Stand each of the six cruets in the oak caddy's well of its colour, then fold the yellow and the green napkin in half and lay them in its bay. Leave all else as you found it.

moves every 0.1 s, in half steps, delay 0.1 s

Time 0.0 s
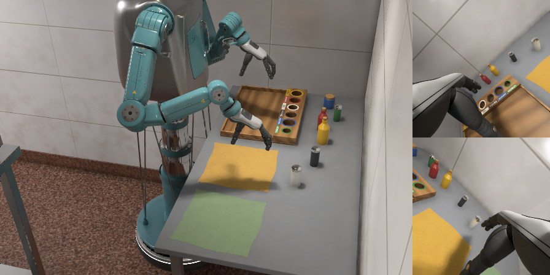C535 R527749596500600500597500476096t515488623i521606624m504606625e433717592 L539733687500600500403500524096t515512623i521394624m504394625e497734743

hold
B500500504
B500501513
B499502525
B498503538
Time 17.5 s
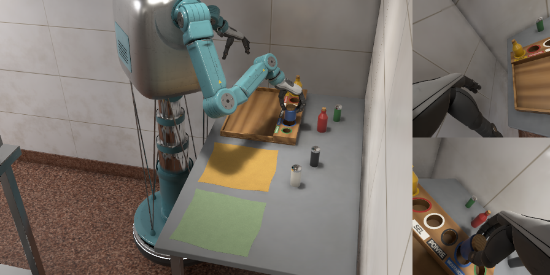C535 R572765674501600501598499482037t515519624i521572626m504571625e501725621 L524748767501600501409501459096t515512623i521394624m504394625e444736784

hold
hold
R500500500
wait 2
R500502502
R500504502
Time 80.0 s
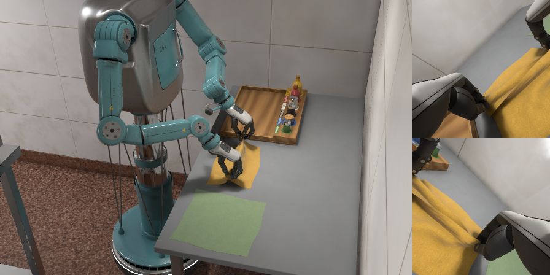C535 R509776593500600500596500474000t513540623i520551625m504554623e415722580 L522773643500600500404500526000t511453621i520456623m504442624e498721723

R500454500t504521491 L500466500
R500470500t504522491i498481492m500495498 L500480500
hold
L500498500
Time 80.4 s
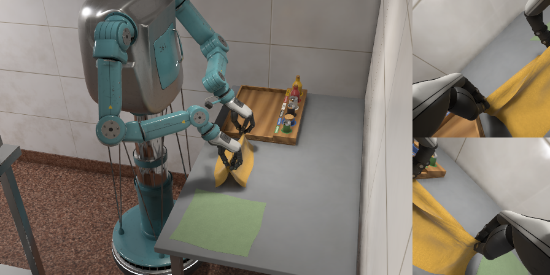C535 R509769593500600500596500474000t513539623i520550625m504553623e416721578 L522769643500600500404500526000t511453621i520456623m504442624e500719723

R502500500t505524490i499481491m500495498
hold
R500500500
Rm500494498
R500498500 L500498500
R500484500 L500484500
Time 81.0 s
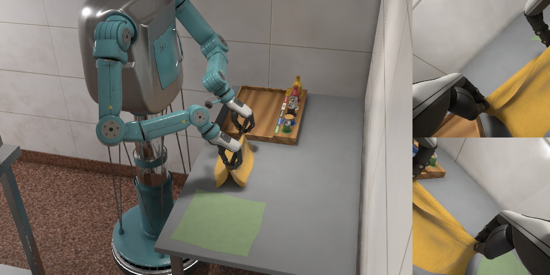C535 R509769593500600500596500474000t513539623i520550626m504552624e416721578 L522768643500600500404500526000t511453621i520456623m504442624e500719723

R500464500 L500466500
R501440504 L499442504
R499428515 L499430516
R497432546501500504500 L500436547501500504500
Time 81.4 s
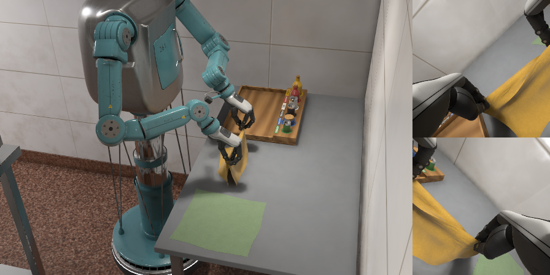C535 R509758594500600500596500474000t513539623i520550626m503552624e417719575 L522758644500600500404500526000t511453621i520456623m504442624e502718724

R496448577502500508500 L497454580504500507500e524494566
R497472599502500508500 L497476603504500509500e519498590
R497492609502500508500 L497494609504500507500e509500600
R495502611504502509500 L495504611504500509500
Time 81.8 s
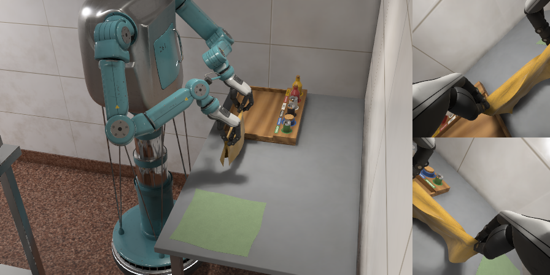C535 R509751610496600501596504474000t513539623i520550626m503552624e427724583 L522751660496600501404495526000t511453621i520456623m504442624e506717741

R495504611504502509500 L495504610504502509500
R495504611502500510500 L495504611502502510500
R495504611502500508500e550522569 L495504611502500510500
R493502610504500507500 L495504610504500509500
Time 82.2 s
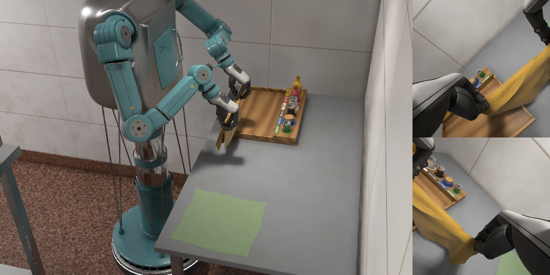C535 R507752634489599503596511473000t513540623i520550626m503552624e437730598 L520752684489599503404489527000t511453621i520456623m504442625e503715764

R493502610504500509500 L497502609504500507500e478456609
R495502610504500509500 L497502609504500507500e475444612
R495504611502500508500 L495504611502500510500
R495504611502500508500 L495504610502500510500
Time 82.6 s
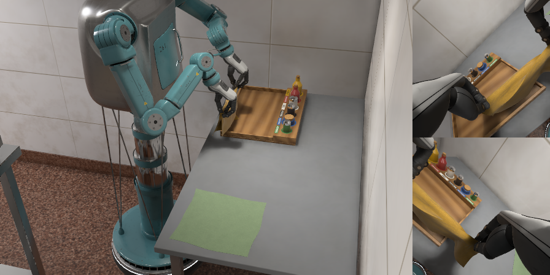C535 R505753660483598505595518473000t513540623i520550626m503552624e446733615 L519753710483598505405482527000t511453621i520456623m504442625e497704788

R495502610504500507500e537490576 L497504609504502509500
R494504608504500509500e549478557 L496506607504502509500
R495512601504500509500e556470543 L497512601504500507500
R499530580e547474527 L500530578501500506500
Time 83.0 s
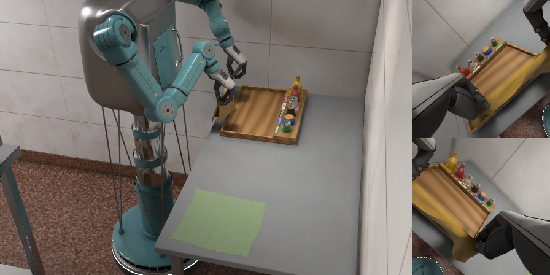C535 R504754682477597507593524473000t513540623i520550626m503552624e455729629 L518754732477597507407476527000t511453621i520456623m504442625e487686805

R503550553503500503500e532480507 L505550552501500504500
R517562521e528484488 L519562521
R533564499e530480477 L533562499
R550552483e539472473 L550550485
